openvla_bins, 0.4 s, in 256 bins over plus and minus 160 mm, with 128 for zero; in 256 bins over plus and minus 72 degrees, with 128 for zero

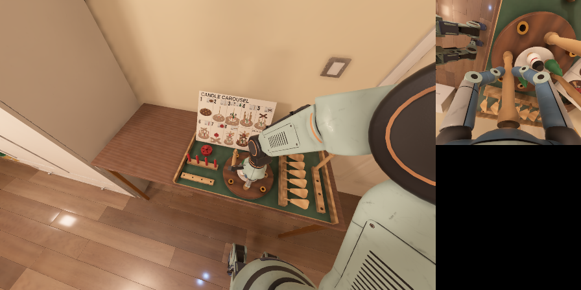R 139 148 639, 0 59 81, 40 -74 54, 14, tips 0 -15 147, 13 7 147, -13 7 146. Base. Camera 743, 0 -59 -81

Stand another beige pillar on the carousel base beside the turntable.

128 130 130 128 128 128 0 128 128 128 128 128 128 128 128 128 128 128 128
